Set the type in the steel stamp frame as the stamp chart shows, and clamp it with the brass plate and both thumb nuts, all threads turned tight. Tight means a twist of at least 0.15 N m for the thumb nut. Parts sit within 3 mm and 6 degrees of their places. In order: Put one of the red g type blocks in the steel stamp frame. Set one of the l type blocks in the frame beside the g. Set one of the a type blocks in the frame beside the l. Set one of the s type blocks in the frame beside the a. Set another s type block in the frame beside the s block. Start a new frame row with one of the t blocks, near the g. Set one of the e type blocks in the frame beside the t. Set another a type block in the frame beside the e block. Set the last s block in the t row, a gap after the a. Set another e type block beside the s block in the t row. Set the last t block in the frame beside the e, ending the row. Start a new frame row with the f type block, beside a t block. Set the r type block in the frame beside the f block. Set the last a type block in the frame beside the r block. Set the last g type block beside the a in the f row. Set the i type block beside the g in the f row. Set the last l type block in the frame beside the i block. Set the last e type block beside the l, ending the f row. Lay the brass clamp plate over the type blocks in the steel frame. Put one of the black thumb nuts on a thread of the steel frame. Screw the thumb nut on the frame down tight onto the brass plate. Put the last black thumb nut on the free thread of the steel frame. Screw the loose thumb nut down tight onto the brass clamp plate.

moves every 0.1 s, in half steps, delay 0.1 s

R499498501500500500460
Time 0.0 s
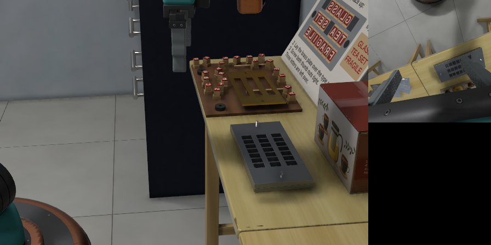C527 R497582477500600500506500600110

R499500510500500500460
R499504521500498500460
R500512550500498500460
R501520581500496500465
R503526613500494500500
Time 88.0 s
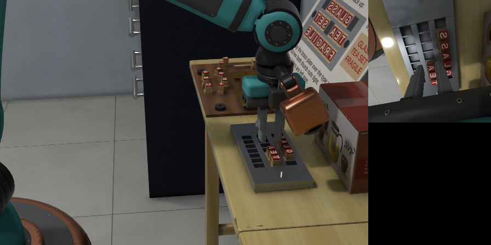C527 R539634502499600500598500517021

R458462634500428500500
R453472651500420500500
R451476660500416500500
R448482663500414500500
R446486664503412500500
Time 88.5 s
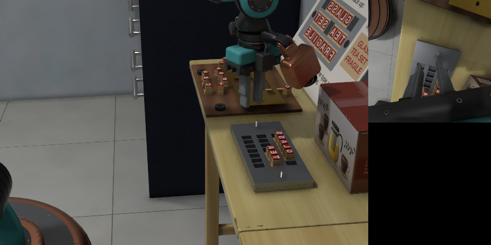C527 R531627529500600499578501563024

R446488664503412500500
R448490663503412500500
R449494664501412501500
R449496664501412501500
R449500664503412500500
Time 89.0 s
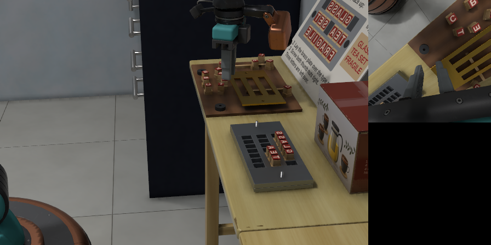C527 R521626562500600499527501596024

R448502663503414500500
R449508658503416500500
R454518638501428501500
R465530610501442501500
R476538571503462500500
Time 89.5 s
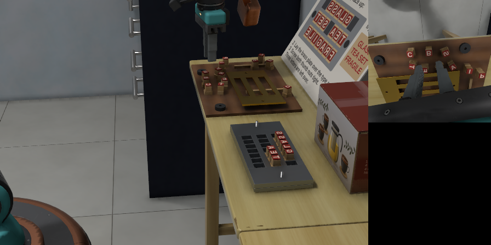C527 R512627593500600499470501596024

R487540540503478500500
R493528516
hold
hold
hold
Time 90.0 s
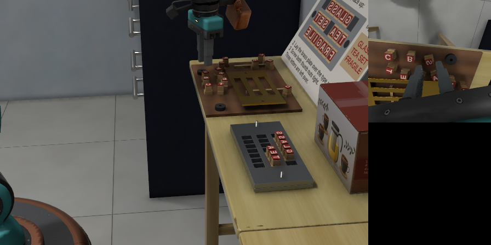C527 R509634601500600500458500591024

R499498499
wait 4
R500498497
hold
hold
R497504497
R497514497
R497528497
R500536497
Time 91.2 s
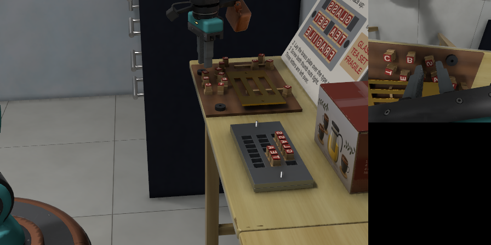C527 R509635600500600500458500591024

R500536497
R499530499
R497518497
R497508497
hold
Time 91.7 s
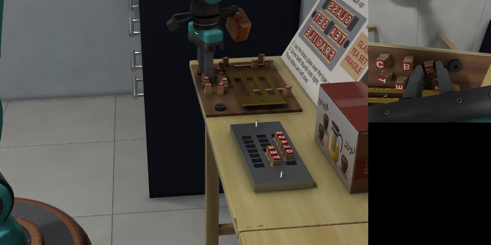C527 R509642600500600500458500591024

R499498499500500500476
hold
hold
hold
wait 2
R499482499
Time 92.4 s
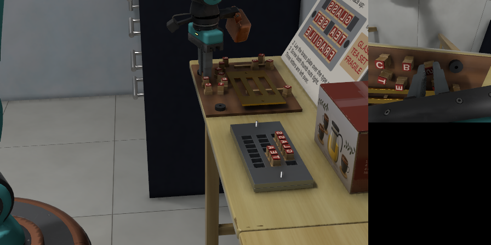C527 R509642600500600500458500591014

R499466499
R500442494500504500500
R502428486500508500500
R510430460500524500500
R519440430500540500500
